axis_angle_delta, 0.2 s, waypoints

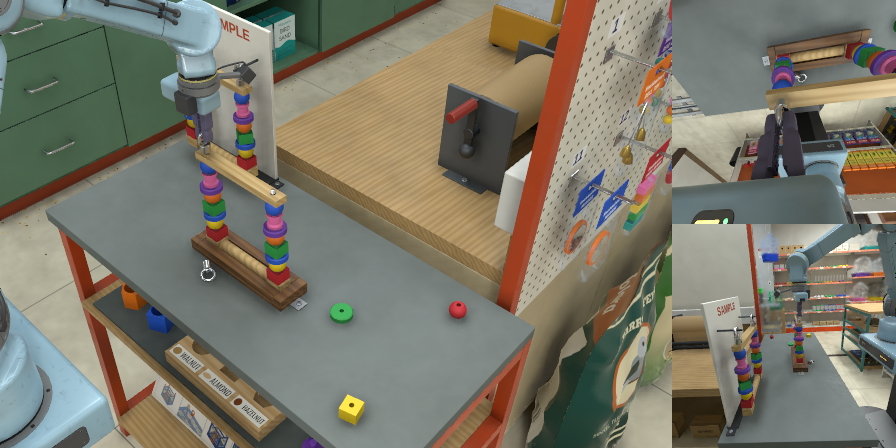R 560 105 270, 0 0 -100, 7 -100 0, 5. Camera -66 -765 963, 57 51 -65, 68 -73 2

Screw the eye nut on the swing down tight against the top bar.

position: 0.0 0.0 -0.1; gripper: 1.9
